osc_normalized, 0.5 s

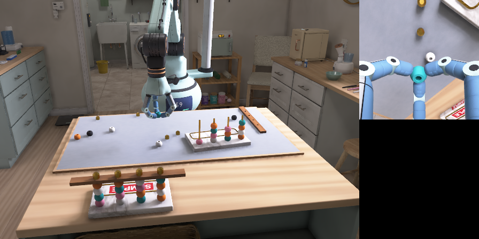R 565 -223 107, 0 -1 -100, 100 -6 0, 18, tips 0 -18 133, 15 8 132, -14 9 132. Base. Camera 1562 -448 516, -88 27 -38, 30 95 -1

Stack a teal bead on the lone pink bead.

[0.444, 0.533, 0.156, 0.000, 0.000, 0.000, 0.95, 0.000, 0.000, 0.000, 0.000, 0.000, 0.000, 0.000, 0.000, 0.000, 0.000, 0.000, 0.000]
